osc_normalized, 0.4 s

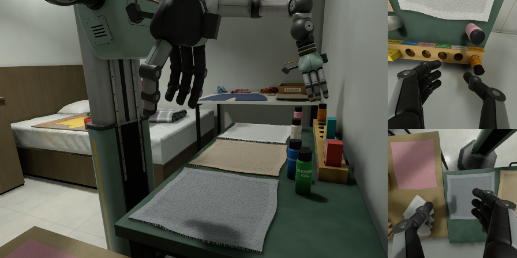R 420 -264 1071, -25 -7 -97, -26 97 0, 78, tips 0 -49 145, 23 47 147, 0 47 147, -23 47 147. L 488 419 997, 27 5 -96, -25 97 -2, 44, tips 0 32 145, 23 -31 146, 0 -30 147, -23 -30 146. Base. Camera 695 -539 1121, -61 75 -25, 78 62 -5

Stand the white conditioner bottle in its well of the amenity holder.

[-0.002, 0.000, 0.001, 0.000, 0.000, 0.000, -0.26, 0.000, 0.000, 0.000, 0.000, 0.000, 0.000, 0.000, 0.000, 0.000, 0.000, 0.000, 0.000, -0.029, -0.372, 0.001, -0.005, 0.036, 0.003, 0.29, 0.000, 0.000, 0.000, 0.000, 0.000, 0.000, 0.000, 0.000, 0.000, 0.000, 0.000, 0.000, 0.000, 0.000, 0.000]
